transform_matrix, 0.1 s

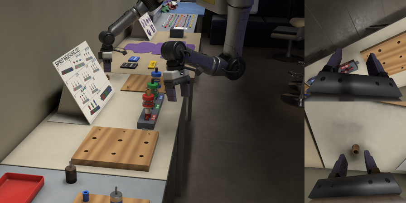R 479 -477 64, 0 0 -100, 5 100 0, 47. L 288 316 179, -11 18 -98, 84 54 0, 67. Base. Camera 695 1673 701, -20 -91 -36, -98 21 2
right matrix: -0.999 0.053 0.001 0.479 0.053 0.999 0.001 -0.477 -0.001 0.001 -1.000 0.064; gripper: 0.047
left matrix: -0.529 0.841 -0.112 0.288 0.823 0.540 0.177 0.316 0.210 0.001 -0.978 0.179; gripper: 0.067
base: 0.000 0.000 0.000

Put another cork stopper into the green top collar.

right matrix: -0.999 0.054 0.001 0.478 0.054 0.999 0.000 -0.476 -0.001 0.000 -1.000 0.044
left matrix: -0.529 0.841 -0.113 0.288 0.823 0.540 0.177 0.316 0.209 0.001 -0.978 0.179
